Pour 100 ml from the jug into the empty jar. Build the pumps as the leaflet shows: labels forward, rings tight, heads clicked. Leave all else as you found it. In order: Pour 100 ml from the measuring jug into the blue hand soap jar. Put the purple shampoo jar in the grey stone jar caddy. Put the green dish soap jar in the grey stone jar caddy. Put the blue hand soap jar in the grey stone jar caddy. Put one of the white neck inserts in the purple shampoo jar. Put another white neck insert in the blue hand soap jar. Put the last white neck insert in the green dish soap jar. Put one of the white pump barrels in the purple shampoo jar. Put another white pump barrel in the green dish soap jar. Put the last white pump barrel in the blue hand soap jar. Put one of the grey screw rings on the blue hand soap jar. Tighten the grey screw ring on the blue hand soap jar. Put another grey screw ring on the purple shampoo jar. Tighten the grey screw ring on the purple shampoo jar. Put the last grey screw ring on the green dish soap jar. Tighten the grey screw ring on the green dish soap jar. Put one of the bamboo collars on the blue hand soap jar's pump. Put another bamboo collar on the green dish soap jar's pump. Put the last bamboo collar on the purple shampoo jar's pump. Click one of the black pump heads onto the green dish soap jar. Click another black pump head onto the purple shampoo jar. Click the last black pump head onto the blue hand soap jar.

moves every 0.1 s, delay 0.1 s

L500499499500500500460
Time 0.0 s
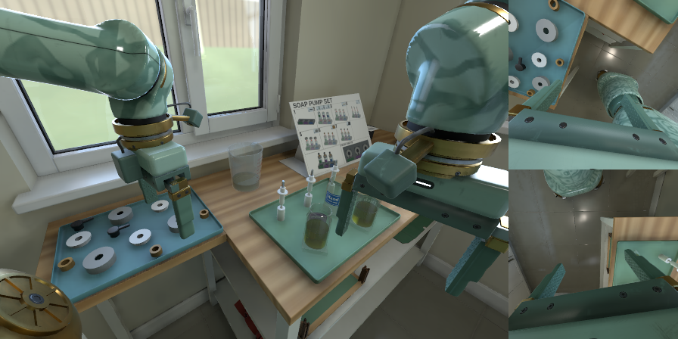C528 R544554299500600501427499568110e583507239 L465557319500600501574500433110e399492290 E543528

R503501498 L500500499500500500460e498503503
R507503494500501500500 L500500500500500500460e496508507
R515508489500503500500 L500500500500500500472e496508507
R525514483500505500500 L500499500
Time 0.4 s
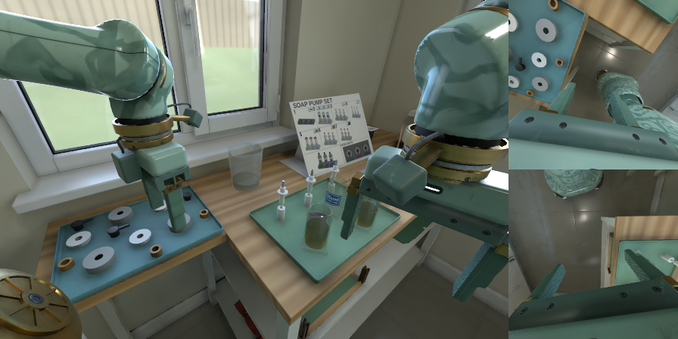C528 R546555297500600501427499569110e585507238 L465557319500600501574500433050e399493291 E543528

R534520477500506500500
R541524472500507500500
R544525470500508500500
R544525469500508500500
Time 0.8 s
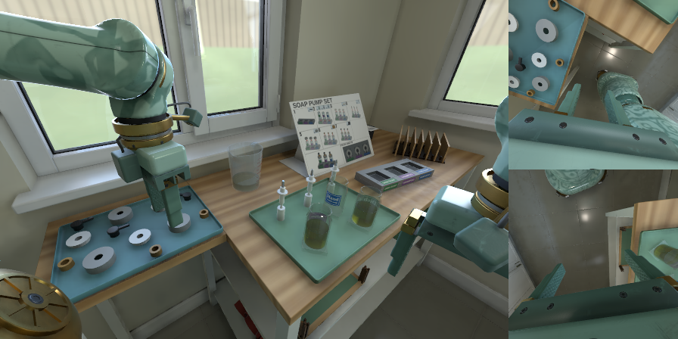C528 R561565287500600501434499575110e598512228 L465557319500600501574500433046e398494292 E543528

R544525469499508500500
R544525470499508500500
R545526470499508499500
R545526470500508499500
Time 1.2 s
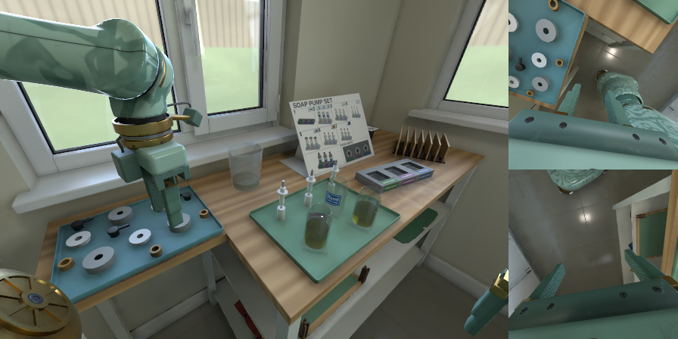C528 R578574276499600501443499582110e611520211 L465557319500600501574500433046e398494292 E543528

R541524471500508500500
R535520475500507500500
R527515481499505499500
R518510488499503499500
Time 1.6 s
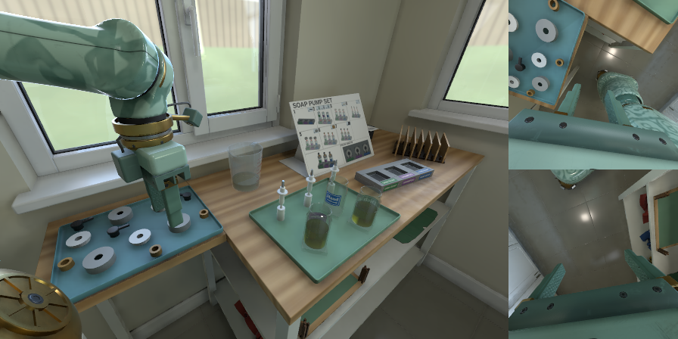C528 R597586263499600501453499588110e617527195 L465557319500600501574500433046e398494292 E543528

R509505494
hold
hold
hold
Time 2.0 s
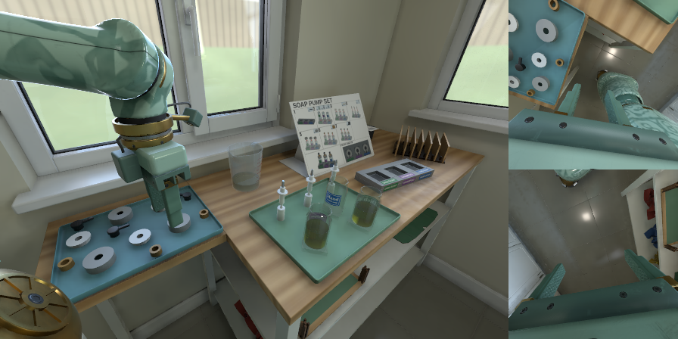C528 R601588261500600500455500589110e618528191 L465557319500600501574500433046e398494292 E543528

hold
hold
L499499499
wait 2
R500499499
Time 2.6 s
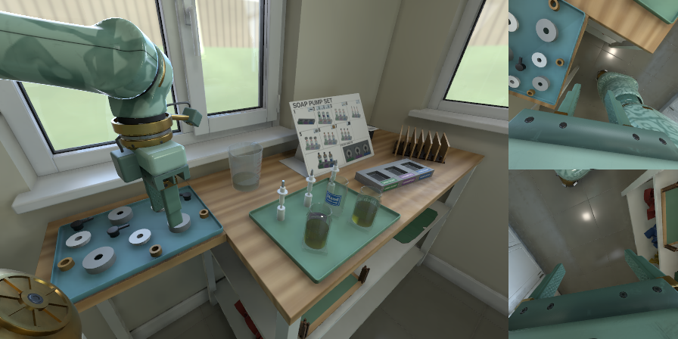C528 R601588261500600500455500589110e618528191 L465557319500600501574500433046e398494292 E543528

hold
R499498499
R499494500501500500500e499498498 L499495499e496500504
R499487500e497492497 L499488498e496492502
R499480499e495483497 L498481498501500499500e499478495
R499476498e493478498 L498476498e503467489
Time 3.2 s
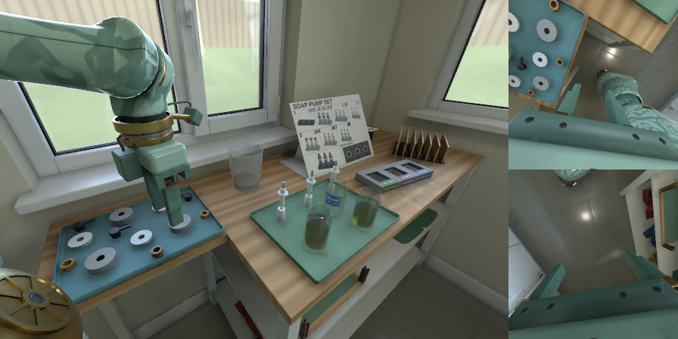C528 R601587262500600501455499589110e618529191 L466557320501600501574500433046e398495293 E543528

R499472499e492475498 L499472498e505463488
R499474500e493475498 L499475499e504467492
R500478500e493477498 L499479500e503472496
R500480500e494479498 L500480500e502474498
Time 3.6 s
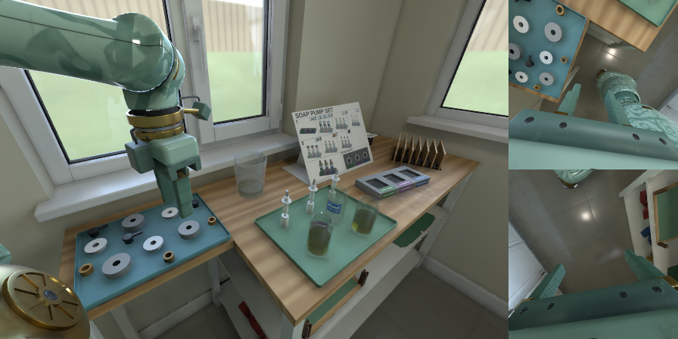C528 R605586265500600501455499589110e618528194 L469555323501600501574500433046e403491293 E543528

R500480499e494479498 L500479500e502474498
R500478499e493478498 L500478500e502473497
R500479500e493478499 L500479500e502474498
R499479500e493478499 L500479500e502474498
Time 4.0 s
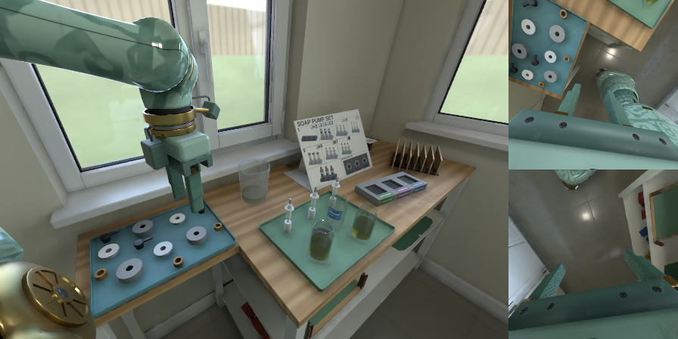C528 R608586269500600501455499589110e619528197 L472556327501600501574500433046e407488295 E543528

R499479500e494478499 L500479500e502474499
R500479500e493477500 L500479500e503474499
R500482500e494478500 L500481501e503475500
R500487500e495482501 L500485501500500501500e503477503
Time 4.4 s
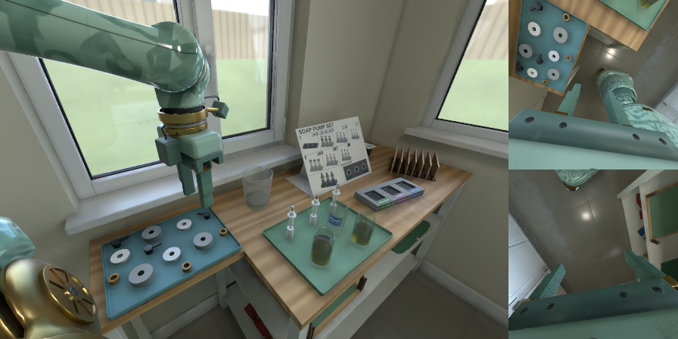C528 R611587272500600501455499589110e619528201 L476557331501600501574500433046e412487298 E543528

R501493501e497489501 L500492501e503485503
hold
hold
R500498500500500500500
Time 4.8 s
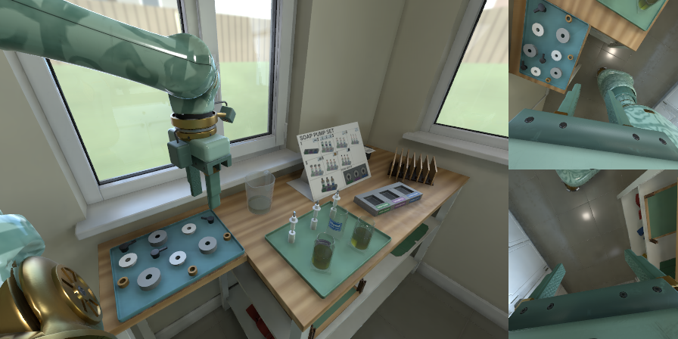C528 R614590275500600501455499589110e620529203 L478559333500600501574501433046e415486301 E543528

hold
L500499499
hold
B502499501
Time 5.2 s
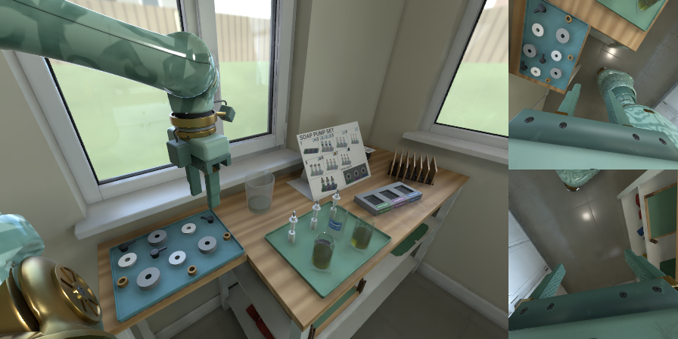C528 R613589275500600501455499589110e619529203 L478559333500600501574501433046e415486301 E543528

B504498502
B506497502
B507496503
B509495504
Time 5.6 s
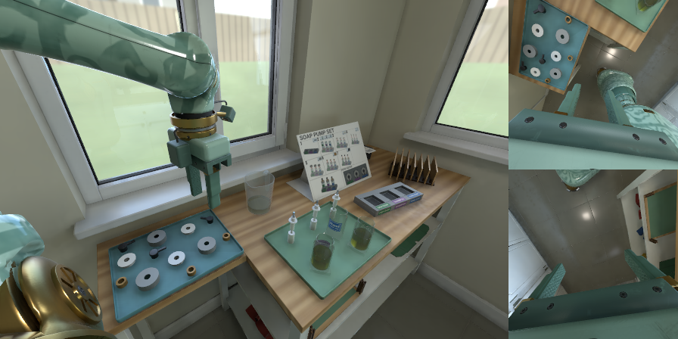C528 R613589275500600501455499589110e619529203 L478559333500600501574501433046e415486301 E543528

B512494505
B514493506
B515492507
B516491508
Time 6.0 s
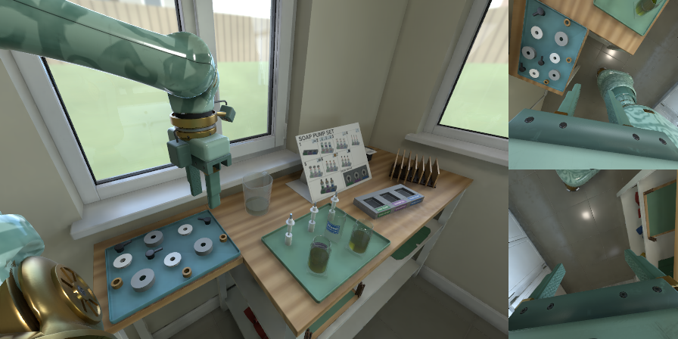C528 R613589275500600501455499589110e620529203 L478559333500600501574501433046e415486301 E543528

B518490508
B520489509
B522488509
B523488510
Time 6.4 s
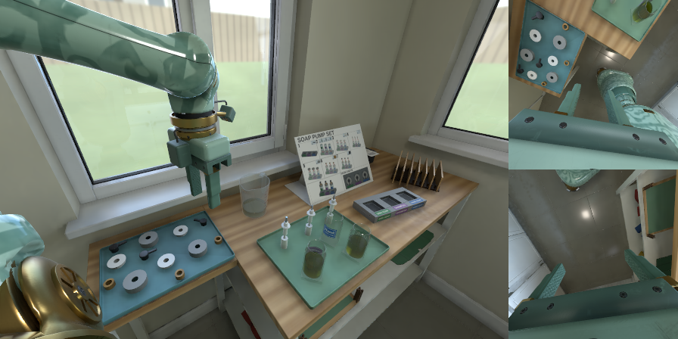C528 R614589275500600501455499589110e620529203 L478559333500600501574501433046e415486301 E543528

B524487510
B525487511
B526486512
B527486512
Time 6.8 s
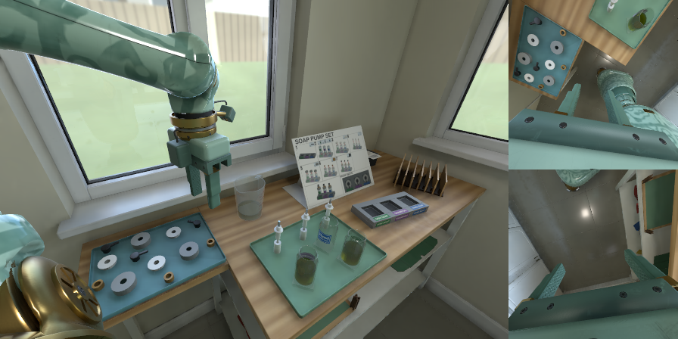C528 R613589275500600501455499589110e619529203 L478559333500600501574501433046e415486301 E543528

B528485512
B529485512
B529485513
B529484513
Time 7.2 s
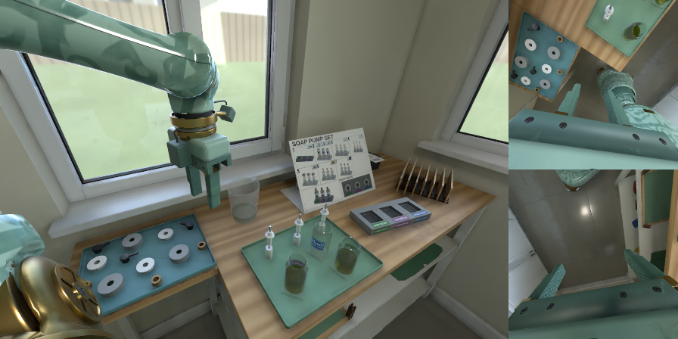C528 R613589275500600501455499589110e619529203 L478559333500600501574501433046e415486301 E543528

B530484513
B530484513
B530484513
B530484514
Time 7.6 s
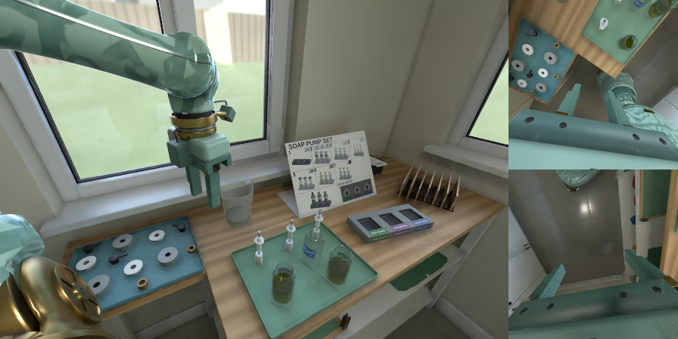C528 R613589275500600501455499589110e619529203 L478559333500600501574501433046e415486301 E543528

B530485514
B530484513
R500500500 B529484512
B529485512
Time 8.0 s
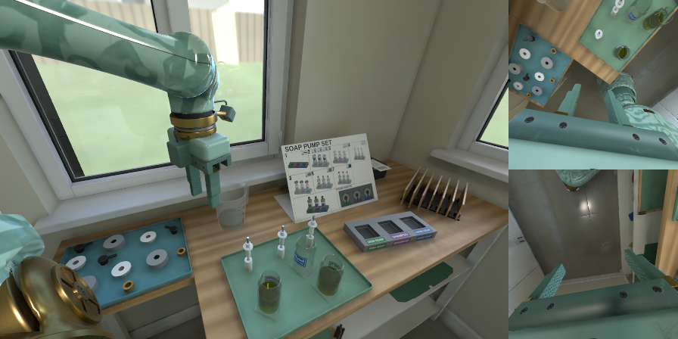C528 R613589275500600501455499589110e620529203 L478559333500600501574501433046e415486301 E543528

B528486513
B527486512
B526486512
B525486511
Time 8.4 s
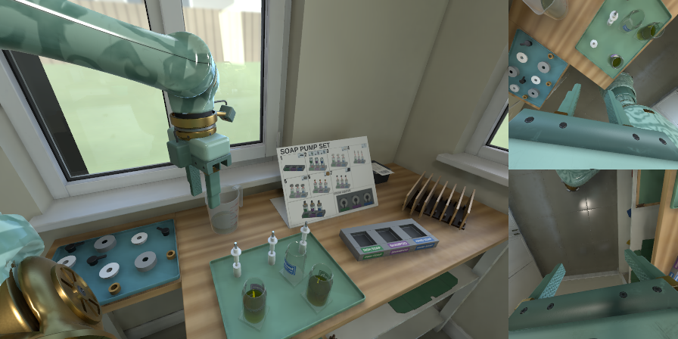C528 R613589274500600501455500589110e619529203 L478559333500600501574501433046e415486301 E543528

B524487510
B523488510
B521489510
B520490509
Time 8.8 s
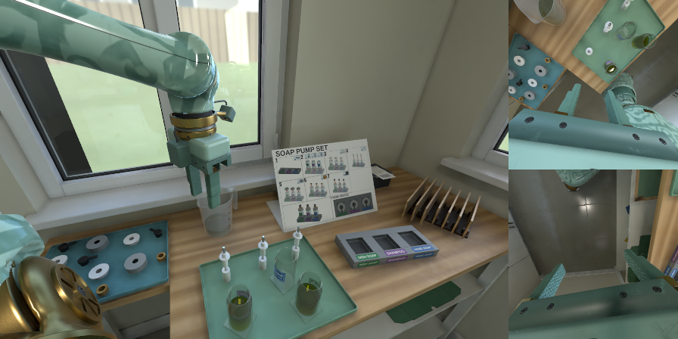C528 R613589275500600501455499589110e619529203 L478559333500600501574501433046e415486301 E543528

B518490507
B517491507
B515492507
B513493506
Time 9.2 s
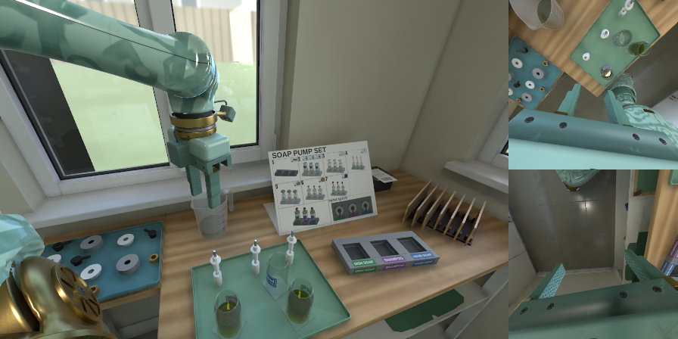C528 R613589275500600501455499589110e619529203 L478559333500600501574501433046e415486301 E543528

B511494505
B509495504
B507496503
B506497502
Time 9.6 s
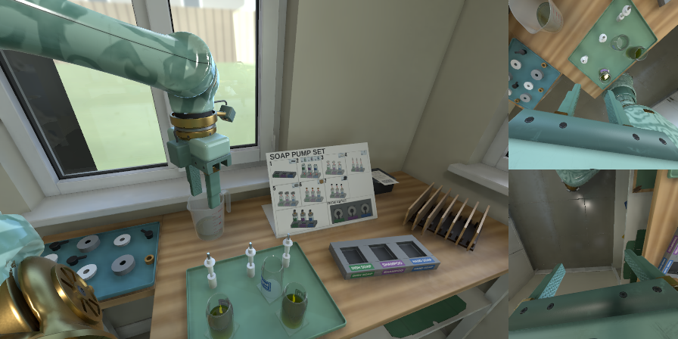C528 R613589275500600501455499589110e619529203 L478559333500600501574501433046e415486301 E543528

B504498502
hold
hold
hold
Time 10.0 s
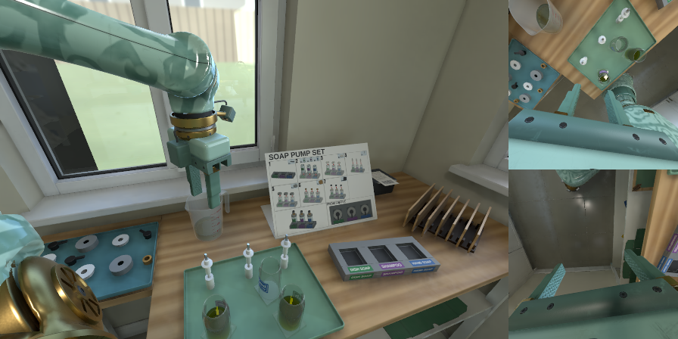C528 R613589275500600501455499589110e619529203 L478559333500600501574501433046e415486301 E543528

hold
hold
hold
hold
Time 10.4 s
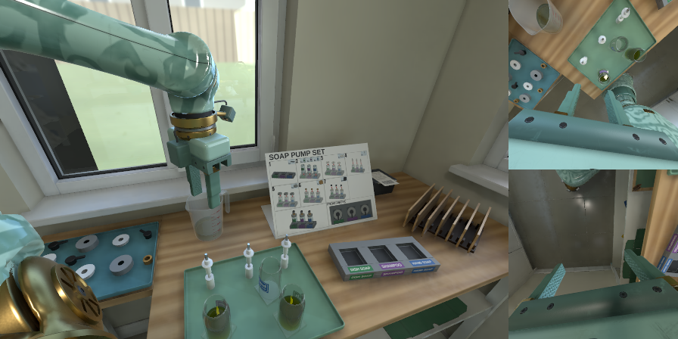C528 R613589275500600501455499589110e619529203 L478559333500600501574501433046e415486301 E543528

hold
L500499501
L499497505501500498500
L497494514502499496500
L493490524503497494500e484515505
L489487534505496491500e478523508
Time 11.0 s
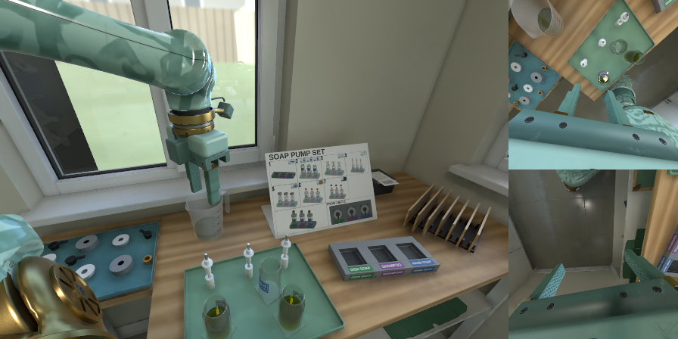C528 R613589275500600501455499589110e619529203 L477557336503600503574499433046e413488301 E543528

L484486544506496489500e473530509
L477488550506495489500e474535512
L471493555506493489500e475543515
L466501559505492489500e478550519
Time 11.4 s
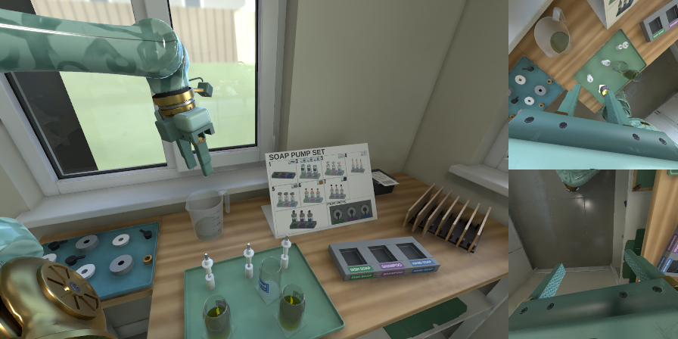C528 R613589275500600501455499589110e619529203 L470552354518598511578493438046e402500305 E543528

L464512561503492491500e484555523
L465525559502493493500e492558527
L471537556500494495500e502559531
L480546552498496498500e512557532
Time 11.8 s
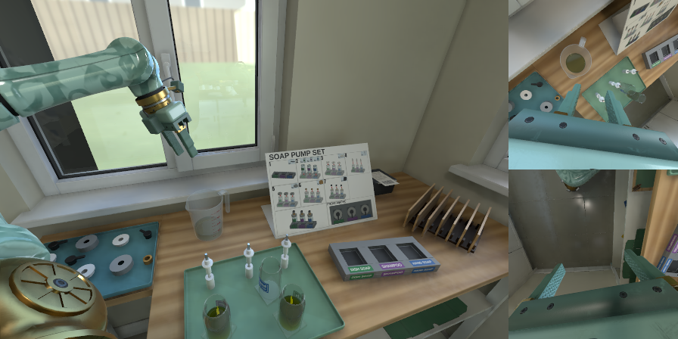C528 R613589275500600501455499589110e619529203 L455556379531594517582483446046e395523314 E543528

L492553546496498501500e524552536
L504555539495500504500e533546536
L514553532494503507500e542539534
L522544526495505509500e547527531
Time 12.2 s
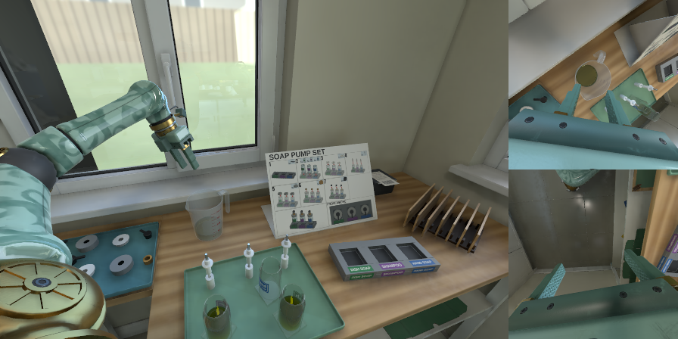C528 R614589275500600501455499589110e619529203 L451577399532594512584478450046e404546329 E543528

L528536520496506510500e549518528
L530526516497507512500e550510523
L528517512498508512500e548504519
L525509509499508512500e543500513
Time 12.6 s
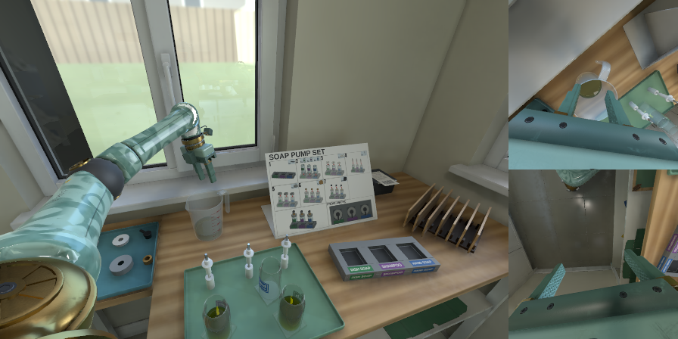C528 R613589275500600501455500589110e619529203 L462593409519598502582485444046e425554341 E543528

L521503506500507511500e536497510
L517499505501505509500e529495507
L512497503501504507500
L508497502501502504500
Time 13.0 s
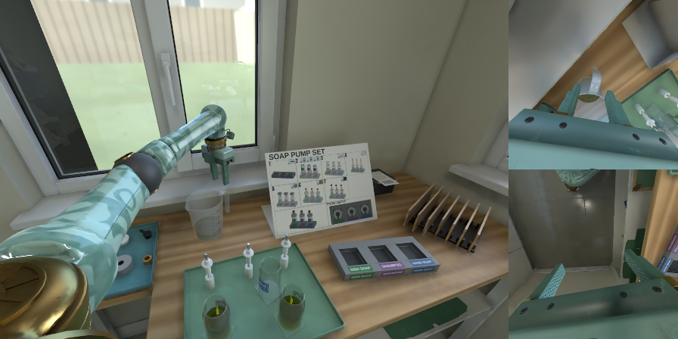C528 R613589274500600501455500589110e619529203 L471596412504600500577497436046e441553346 E543528

hold
L500499500500500501500
hold
hold
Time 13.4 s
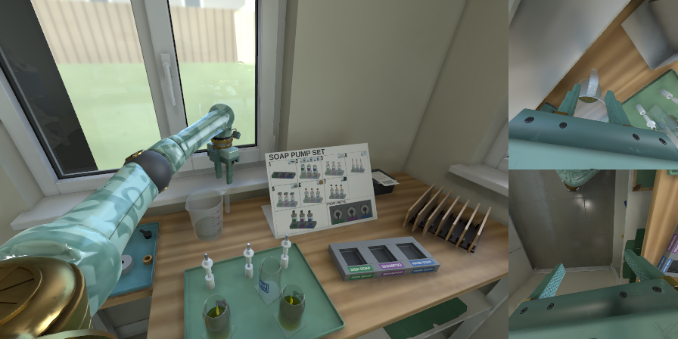C528 R613589275500600501455499589110e619529203 L473596413500600500576500435046e445552347 E543528

hold
hold
hold
L500504500
L500511500500500499500
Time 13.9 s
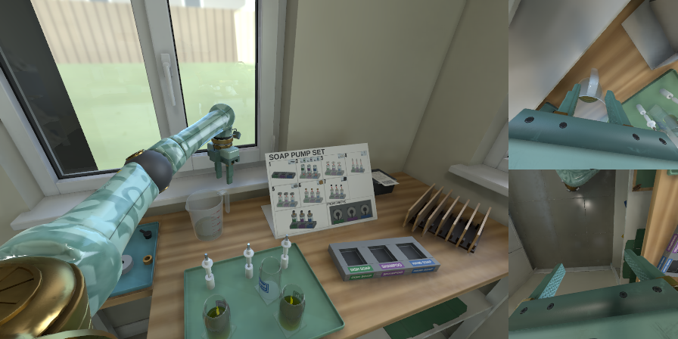C528 R613589275500600501455499589110e619529203 L473596413500600500576500435046e445552347 E543528

L501521500501500498500
L502530501501499498500
L501535501501499499500
L501535500501499499500
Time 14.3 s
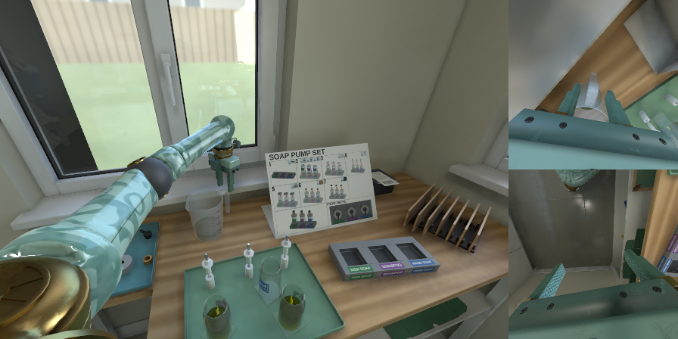C528 R613589275500600501455499589110e619529203 L474604413501600501576499435046e445556347 E543528

L501531500
L500526500
L500519500
L500512499
